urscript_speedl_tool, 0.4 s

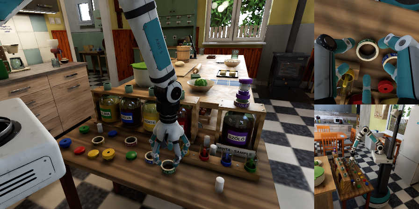R 28 420 496, 0 100 0, -42 0 91, 78, tips 0 -47 147, 45 -14 146, 27 37 146, -27 38 146, -44 -15 146. Base. Camera 491, -1 40 92, 100 3 0

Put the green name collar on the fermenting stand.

speedl(in_tool([-0.001, 0.011, 0.004, 0.00, 0.00, 0.00]), a=5)
rq_move(129)
set_thumb([0.000, 0.000, 0.000])
set_index([0.000, 0.000, 0.000])
set_middle([0.000, 0.000, 0.000])
set_ring([0.000, 0.000, 0.000])
set_little([0.000, 0.000, 0.000])
set_base([0.000, 0.000, 0.000])
